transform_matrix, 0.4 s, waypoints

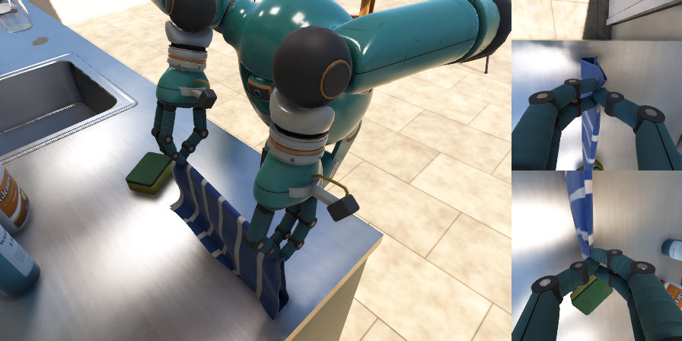R 533 194 133, 38 10 -92, 92 -7 38, 0, tips 0 -6 145, 12 1 146, -12 3 146. L 549 444 130, 23 3 -97, 97 -4 23, 0, tips 0 5 141, 12 -7 144, -12 -6 144. Camera 719 614 497, -47 -55 -69, -73 68 -4
right matrix: 0.023 0.923 0.384 0.533 0.993 -0.067 0.101 0.194 0.119 0.379 -0.918 0.133; gripper: 0.000; thumb: 0.000 -0.006 0.145; index: 0.012 0.001 0.146; middle: -0.012 0.003 0.146
left matrix: 0.035 0.973 0.230 0.549 0.999 -0.042 0.027 0.444 0.036 0.229 -0.973 0.130; gripper: 0.000; thumb: 0.000 0.005 0.141; index: 0.012 -0.007 0.144; middle: -0.012 -0.006 0.144

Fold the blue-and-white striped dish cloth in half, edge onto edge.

right matrix: 0.023 0.915 0.403 0.484 0.994 -0.065 0.090 0.196 0.109 0.398 -0.911 0.087; gripper: 0.001; thumb: 0.000 0.021 0.126; index: 0.012 -0.021 0.133; middle: -0.012 -0.019 0.133
left matrix: 0.040 0.941 0.336 0.498 0.999 -0.046 0.008 0.445 0.023 0.335 -0.942 0.085; thumb: 0.000 -0.015 0.129; index: 0.012 0.011 0.135; middle: -0.012 0.011 0.136
